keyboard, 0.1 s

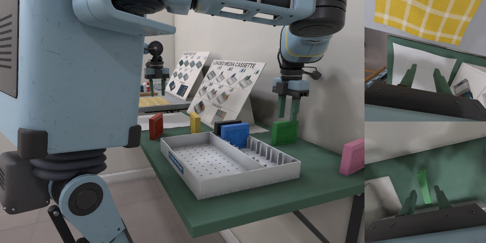R 344 209 816, -1 100 1, 36 1 -93, 44. L -120 194 1218, 0 100 -1, 94 0 34, 44. Base. Camera 308, 0 27 96, 100 1 0

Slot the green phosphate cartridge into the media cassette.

R> f10
